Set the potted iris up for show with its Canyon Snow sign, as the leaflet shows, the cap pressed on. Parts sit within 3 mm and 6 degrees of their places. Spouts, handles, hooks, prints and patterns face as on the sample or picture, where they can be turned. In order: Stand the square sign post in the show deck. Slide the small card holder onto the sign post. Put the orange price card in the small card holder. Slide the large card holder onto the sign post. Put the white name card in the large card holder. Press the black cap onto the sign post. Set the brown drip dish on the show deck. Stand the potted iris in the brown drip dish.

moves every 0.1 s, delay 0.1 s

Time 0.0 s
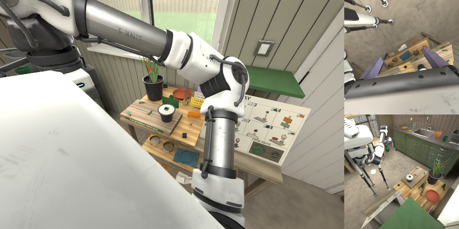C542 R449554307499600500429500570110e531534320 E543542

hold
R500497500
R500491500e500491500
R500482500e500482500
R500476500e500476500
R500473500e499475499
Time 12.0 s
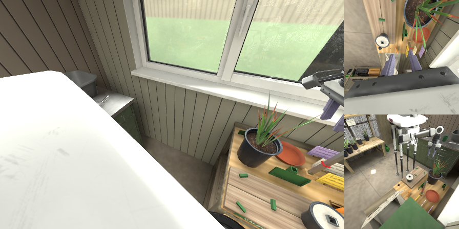C542 R616565311530595495517500599036e590539228 E543542

R555517501499509497500
R555518501500508497500
R554518501500508497500
R554518500499509496500
R554519500499509496500
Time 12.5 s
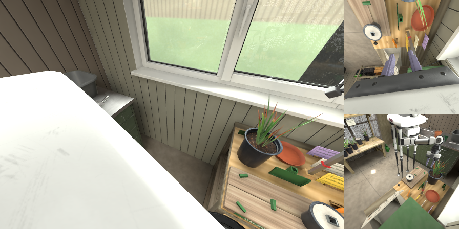C542 R644574311532594489531500595036e593544236 E543542

R553520500499508497500
R547519500499508497500
R537518500499507497500
R524515500500505497500
R513511500500503498500
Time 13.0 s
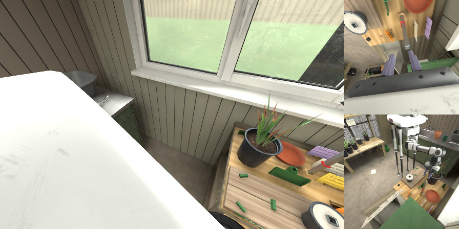C542 R669584310534592481546501589036e596550250 E543542

R505506500
hold
R500500501500500499500
hold
hold
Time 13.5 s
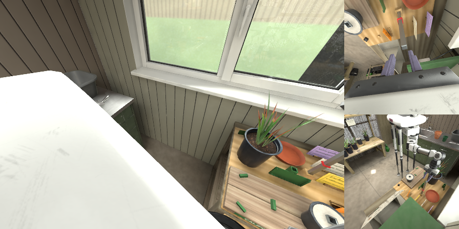C542 R673587310536591480548500588036e596552252 E543542

R501502503
R502506506
R503514507
R503521505
R501524502
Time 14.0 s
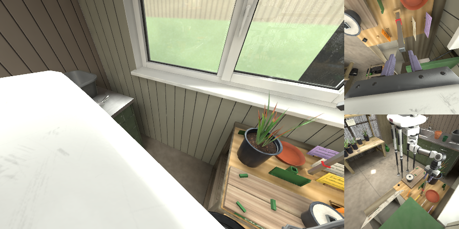C542 R674590312536591480548500588036e596553254 E543542

R500524500
R500518500
R500512500
R500506500
hold
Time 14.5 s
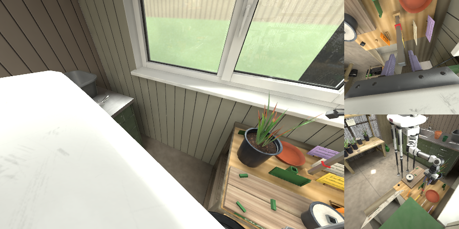C542 R674600313536591480548500588036e598558253 E543542

hold
R500499500500500500464
hold
hold
hold
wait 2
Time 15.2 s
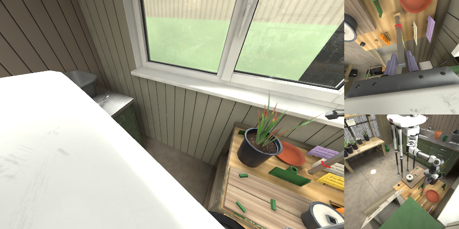C542 R674601313536591480548500588019e598558253 E543542

hold
hold
R500495501
R500488501
R499477500
R499470499
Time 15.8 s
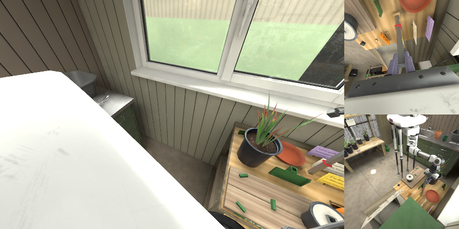C542 R674597313536591480548500588016e597557253 E543542

R495466495
R490466488
R482468475e497484466
R474471465e496485451
R469473459500500500500
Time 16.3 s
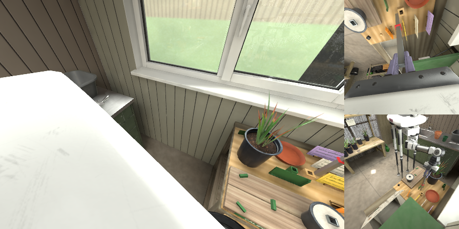C542 R668580306537591481548500588015e595549248 E543542

R467475458
R467476457
R467479456
R466483455500499500500
R466488455
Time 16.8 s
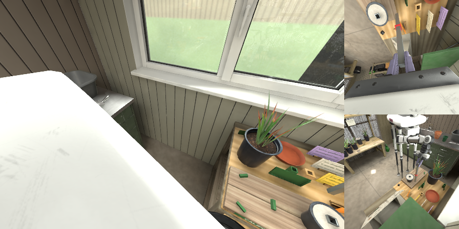C542 R651568283537591481547499588015e589540220 E543542

R469494459e481501456
R474500465
R483505476
R491507487500500501500
R496506495
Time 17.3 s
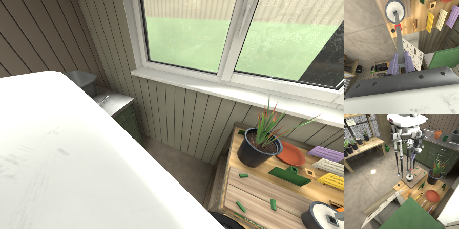C542 R637566266537591481547499588015e579540199 E543542

hold
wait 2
R500501500
R501502500
R501504500
R501504500
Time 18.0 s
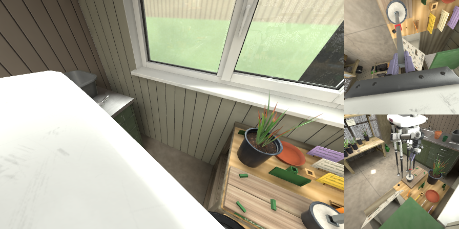C542 R637568265537591481547499588015e578541197 E543542

R500505500
R500505500
R500505500
R500504500
R500503500
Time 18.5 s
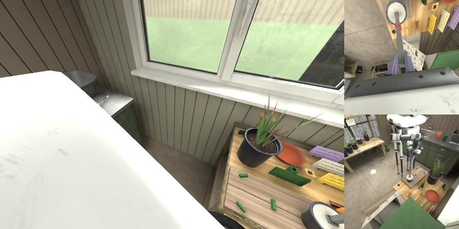C542 R637571265537591481547499588015e579542197 E543542

hold
hold
hold
R500505500
R500511501
R500517501499500501500
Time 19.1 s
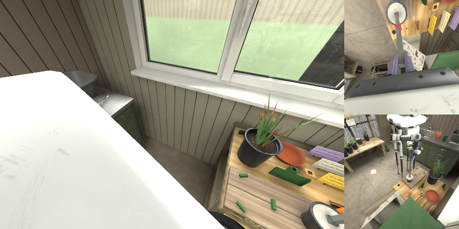C542 R637572265537591481547499588015e579543197 E543542

R501520501
R501521500
R500519500
R500514500
R500510500499500500520
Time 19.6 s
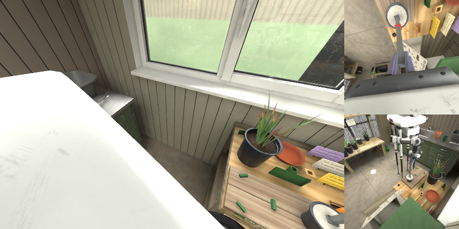C542 R637583266536591481547500588015e580548195 E543542

hold
hold
hold
hold
hold
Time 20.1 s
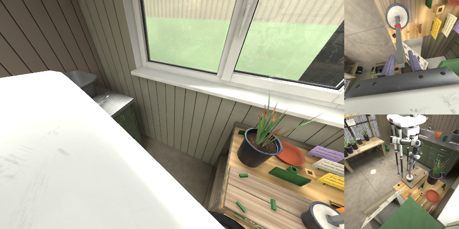C542 R637585266536591480547501588035e580548195 E543542

hold
hold
R500501500
hold
hold
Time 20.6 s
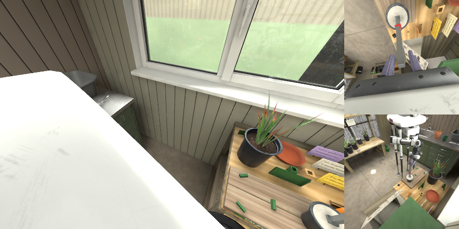C542 R637585266536591480547501588035e580548195 E543542

hold
hold
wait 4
E495500
E473500
E441499
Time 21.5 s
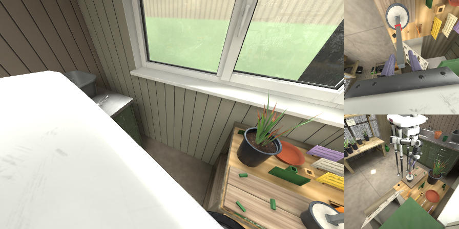C542 R637585267536591480546501589035e581548196 E543542

E410499
E392499
E394499
E417499
hold
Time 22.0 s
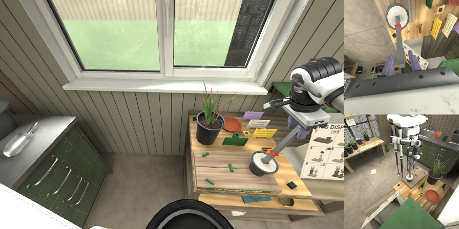C542 R606585326541591499500501600035e588548238 E516542

hold
hold
hold
hold
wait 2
R500494500
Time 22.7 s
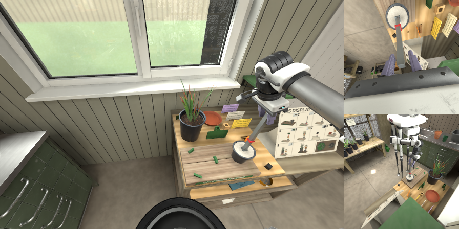C542 R593585338541591504489501599035e586548248 E509542

R500487500
R499477500
R498470502500499499500
R493469511501496495500
R486473523502493490490
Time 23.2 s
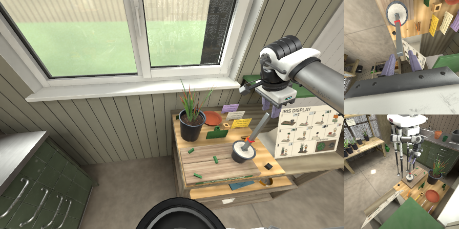C542 R593575339542591504488501599035e584544249 E509542

R478478535504491486500
R472482544505490484500
R469485548505490484500e486486539
R467487548505491486500e485491542
R466489548505492488500e487502546
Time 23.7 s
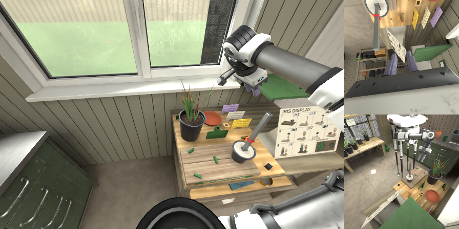C542 R580565360562576519471500596025e579535264 E509542

R466490548504493489500e485505547
R466492548504493490500
R465493548504494492500
R464495547504495493500
R464497547503496495500
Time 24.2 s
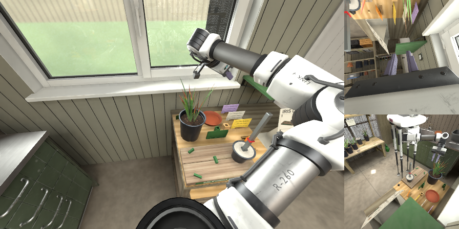C542 R560560388572562532459499591025e566534293 E509542

R464499547502497496500
R464501546502498497500
R463506544502498498500e464512540
R462513542e463516538
R462522537501499499500e464519535
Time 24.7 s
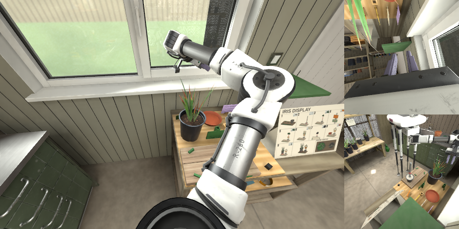C542 R542561410574557536456499590025e551536311 E509542

R462530532
R464538526
R466542521500499500500
R468546516
R469549511
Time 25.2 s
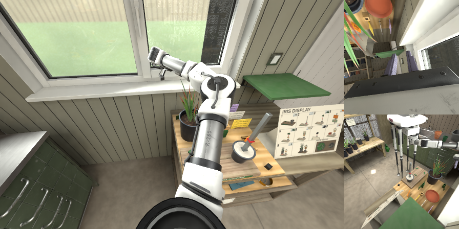C542 R523579425574556537456499590025e533548327 E509542

R471551507
R473551505
R476553503
R478554501500501501500
R483556498499502503500
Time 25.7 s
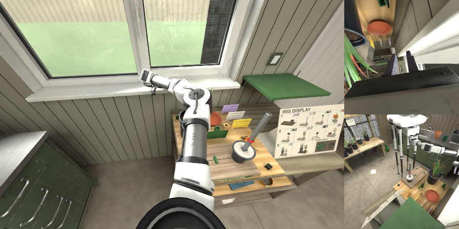C542 R509607428574556537456499590025e522562334 E509542

R488558497498502504500
R496559495497503506500
R503558494497505507500
R509552493496506508500
R510543493496505508500
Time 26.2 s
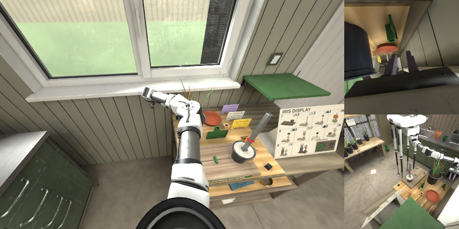C542 R506637425571564530462499592025e518577337 E509542

R510529495497504506500
R507518497499502504500
R504508498
R501503499500500501500
hold
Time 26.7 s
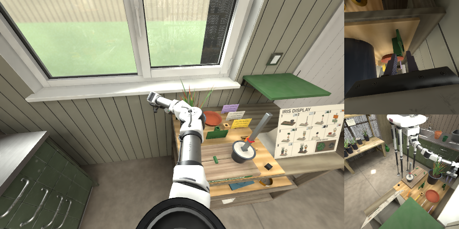C542 R510649423566571524466499594025e520584336 E509542

hold
R498503500
R497507500500501500500
R497515500
R498521500
R500524500
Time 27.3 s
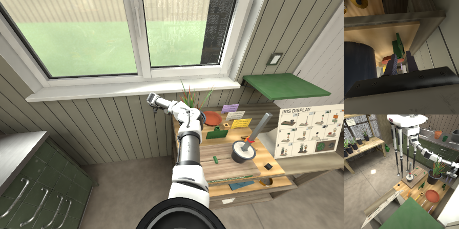C542 R509652423566571523467499595025e518586337 E509542

R500522500
R500516500
R500511500
R500505500
hold
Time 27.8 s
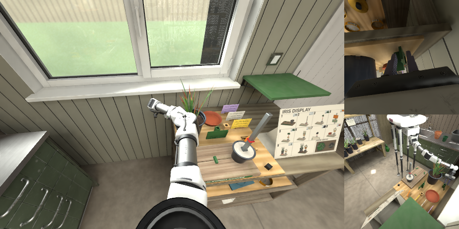C542 R508662423566571523467499594025e515592336 E509542

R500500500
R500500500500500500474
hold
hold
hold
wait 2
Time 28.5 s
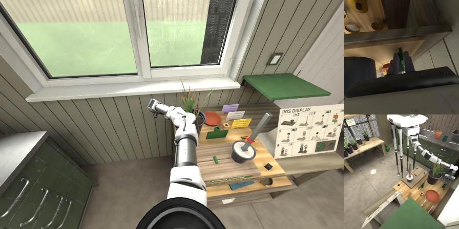C542 R508662423566571523467499594007e515592336 E509542

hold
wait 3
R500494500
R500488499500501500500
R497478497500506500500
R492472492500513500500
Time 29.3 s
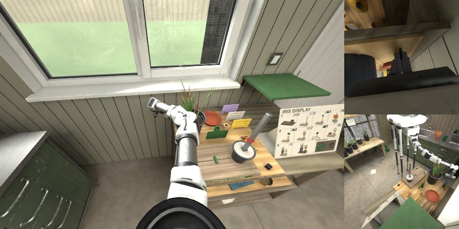C542 R508659423567571523469499595007e516590337 E509542

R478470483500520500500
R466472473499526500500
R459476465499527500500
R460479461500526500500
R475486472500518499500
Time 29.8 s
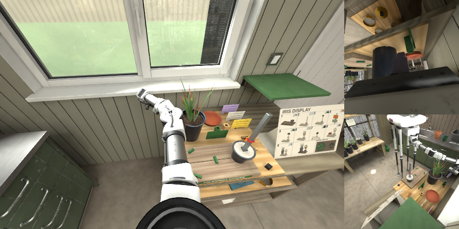C542 R494645411570571494509499600000e501586338 E509542

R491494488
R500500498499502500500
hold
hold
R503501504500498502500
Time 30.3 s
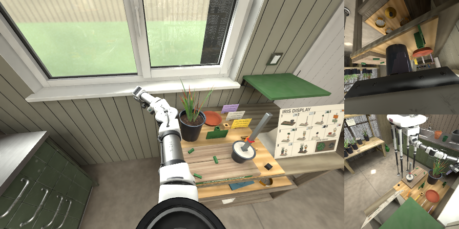C542 R489642406569571486520500598000e497586338 E509542

R508503510501495505526
R515506519502490509500
R520508526502485513500
R522510529501483514500
R520512528500484514500
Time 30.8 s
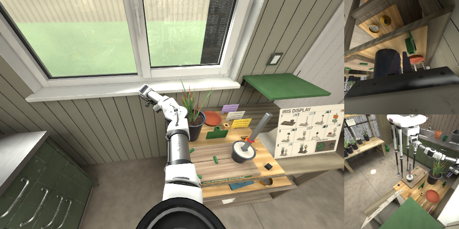C542 R496645414559581498504500600014e506584338 E509542

R514512521500488511500
R508508513500492507500
R502504506500496503500
R501501502500498501500
hold
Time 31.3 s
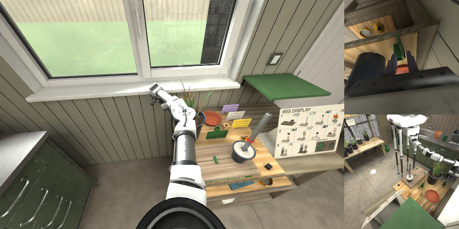C542 R501649422547588506487499599026e513585338 E509542

hold
R501504500500501500500
R501510499
R501518499
R500524499
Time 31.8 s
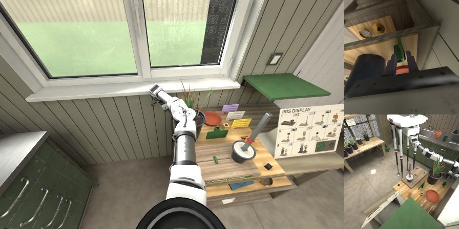C542 R501652422547588506487499599026e513586337 E509542

R500526500
R500524500
R500519500
R500512500
R500506500
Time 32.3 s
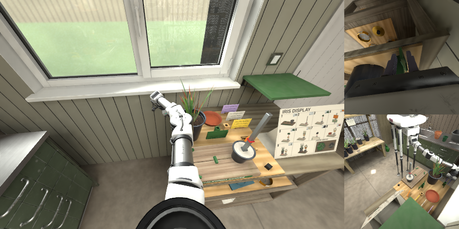C542 R502663422547588506488500599026e510592337 E509542

hold
R500500500
R500500500500500500474
hold
hold
hold
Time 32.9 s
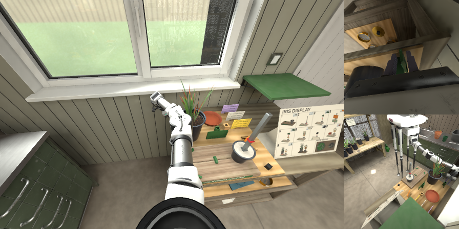C542 R502664422547588506487500599021e510593337 E509542

hold
hold
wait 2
R500495500
R499488499500501500500
R496480496500503500500
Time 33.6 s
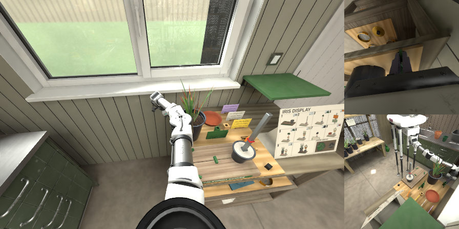C542 R501663422547588506488499599007e510593337 E509542

R490475491500506500500
R481471483500511500500
R473469474500517500500
R470468467499521500500
R473466463499524500500
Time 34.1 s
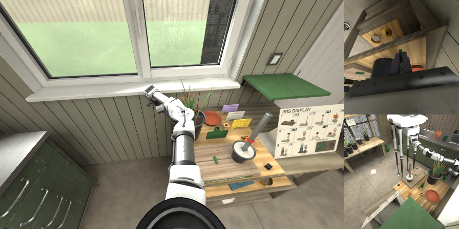C542 R492649413547588498507499600007e512586338 E509542

R479466459499527500500e508478500
R486466455499529500500e515468498
R491467453499529500500e521465496
R492467452499530500500e523462493
R493467452499530500500e523457490
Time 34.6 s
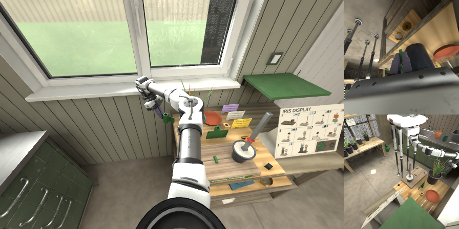C542 R483631391540589476554499584007e518573337 E509542

R494468451499529500500e523453486
R495468452499529500500e525455482
R496468452499529500500e528464480
R496468452499529500500e532474479
R496468453499528501500e535481478
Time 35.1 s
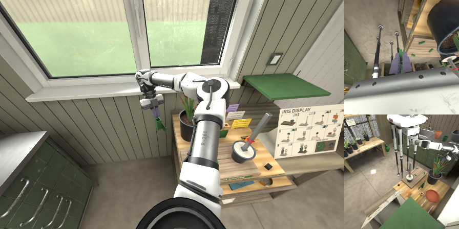C542 R480614366522588459589499546007e531551329 E509542

R495467454499528501500
R495468454499528500500e534482473
R494468454500529500500e537494474
R495468454500529500500e539502474
R495468455499528501500e538507474
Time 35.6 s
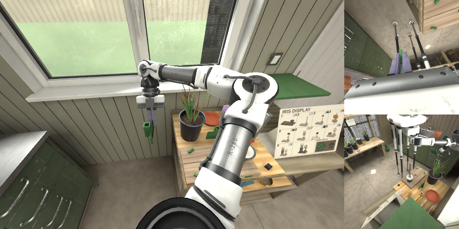C542 R477597341499589454600499497007e549542315 E509542

R495469457499527501500e535510475
R496473461499524501500e528508477
R497477468499521500500e523508481
R498484478499515500500e515505486
R498490487500509501500
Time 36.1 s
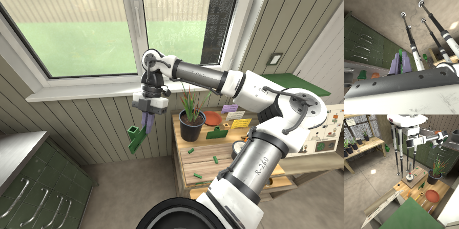C542 R475583321479589458589500455007e565545302 E509542

R499496494
R499498498
hold
hold
hold
B501498500
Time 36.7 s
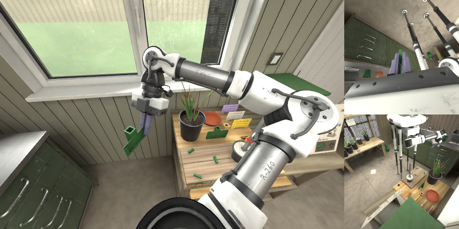C542 R475581319477588459587500451007e567544299 E509542

B502494500
B503489500
B504485500
R501500500 B505481500
B506477500
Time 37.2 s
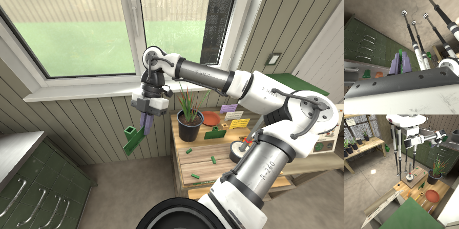C542 R475581319477588459587500451007e567544299 E509542

B507474500
B508470500
B509467500
B510464500
B511462500
